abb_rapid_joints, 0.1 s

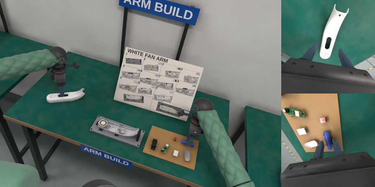R joints -55 56 65 115 82 -113 -52, 310 -775 29, -16 14 -98, 73 -65 -21, 28. L joints 93 -1 -97 72 95 -84 153, 804 -272 73, 0 0 -100, -99 16 0, 70. Torso joints 559. Base. Camera -143 -172 964, 61 -38 -69, -41 -90 13
T_ROB_R: MoveAbsJ [-54.7,56.0,65.4,115.4,82.3,-112.6,-52.0], vmax, fine, tool0;
T_ROB_R: g_MoveTo 28.4;
T_ROB_L: MoveAbsJ [93.2,-1.0,-97.0,71.5,95.2,-84.1,152.8], vmax, fine, tool0;
T_ROB_L: g_MoveTo 69.6;
Set_torso [558.7];
Set_base [0.0,0.0,0.0];

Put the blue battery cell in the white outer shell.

T_ROB_R: MoveAbsJ [-54.7,55.8,64.8,115.3,81.9,-112.0,-52.2], vmax, fine, tool0;
